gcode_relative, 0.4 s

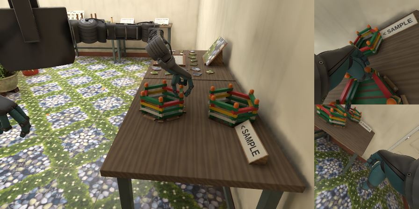R 564 -64 953, 0 0 -100, 51 86 0, 61, tips 15 9 125, 23 84 125, 7 84 125, -10 40 66. L 491 545 913, 0 -1 -100, -28 -96 1, 27, tips 15 -26 125, 24 -67 125, 6 -68 125, -10 -42 61. Base. Camera 1148 126 1280, -80 37 -48, 42 91 -1

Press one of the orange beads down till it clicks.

T2 G91 G1 X-0.6 Y0.1 Z39.2 A0.2 B-0.1 C-5.2 S26.6
T2 M100 (ring) -0.3 0.7 2.9
